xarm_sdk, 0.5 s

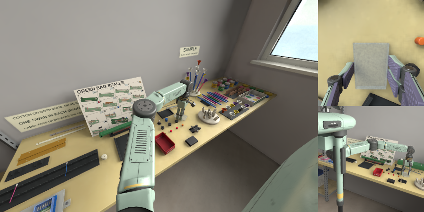R 672 -501 20, 0 0 -100, -46 89 0, 59. Base. Camera 231 -44 558, 69 -41 -59, -51 -86 0
arm.set_servo_cartesian([671.6, -500.6, 20.4, -179.9, 0.2, -152.6])
arm.set_gripper_position(414)
base.move(0.0, 0.0, 0.0)

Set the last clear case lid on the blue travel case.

arm.set_servo_cartesian([668.1, -484.0, 103.1, -180.2, -0.1, -154.8])
arm.set_gripper_position(381)
